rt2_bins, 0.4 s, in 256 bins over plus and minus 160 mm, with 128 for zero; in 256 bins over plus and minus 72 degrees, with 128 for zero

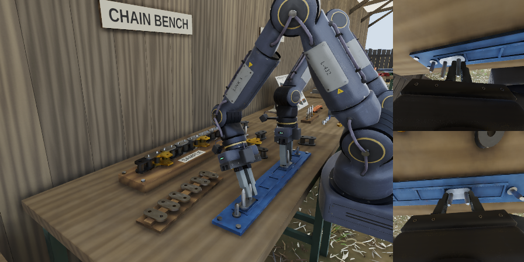R 300 45 37, -8 5 -100, 0 -100 -5, 48. L 301 330 39, -47 20 -86, -37 -93 -2, 10. Base. Camera 33 902 397, 59 -76 -28, -79 -61 -2

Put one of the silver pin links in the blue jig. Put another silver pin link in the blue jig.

0 126 129 125 123 119 128 166 126 129 126 123 120 128 255 128 128 128
